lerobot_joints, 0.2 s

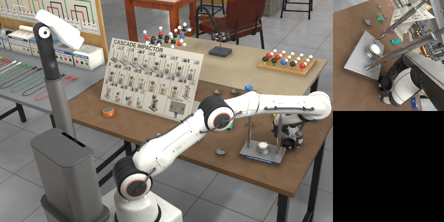R joints 28 54 51 11 98 -160, 752 -205 33, 28 -1 -96, 4 100 0, 40, tips 22 24 177, 22 109 178, 9 62 106, -14 57 94, -30 56 85. Torso joints 374. Base. Camera -578 -875 1083, 59 62 -52, 69 -72 -7
{"j1.pos": 28.0, "j2.pos": 54.1, "j3.pos": 51.0, "j4.pos": 10.5, "j5.pos": 98.1, "j6.pos": -159.9, "grip.pos": 29, "thumb_x.pos": 21.8, "thumb_y.pos": 24.2, "thumb_z.pos": 176.5, "index_x.pos": 21.6, "index_y.pos": 109.1, "index_z.pos": 178.2, "middle_x.pos": 8.7, "middle_y.pos": 61.7, "middle_z.pos": 105.7, "ring_x.pos": -14.0, "ring_y.pos": 56.9, "ring_z.pos": 94.0, "little_x.pos": -30.0, "little_y.pos": 55.6, "little_z.pos": 84.5, "t1.pos": 374.2, "forward.pos": 0.0, "left.pos": 0.0, "turn_left.pos": 0.0}

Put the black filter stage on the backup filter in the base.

{"j1.pos": 28.0, "j2.pos": 54.3, "j3.pos": 51.9, "j4.pos": 11.3, "j5.pos": 96.8, "j6.pos": -160.2, "grip.pos": 12, "thumb_x.pos": 21.8, "thumb_y.pos": 36.2, "thumb_z.pos": 176.5, "index_x.pos": 21.6, "index_y.pos": 97.1, "index_z.pos": 178.2, "middle_x.pos": 8.6, "middle_y.pos": 61.7, "middle_z.pos": 106.1, "ring_x.pos": -14.1, "ring_y.pos": 56.9, "ring_z.pos": 94.3, "little_x.pos": -30.3, "little_y.pos": 55.5, "little_z.pos": 83.9, "t1.pos": 374.4, "forward.pos": 0.0, "left.pos": 0.2, "turn_left.pos": 0.0}
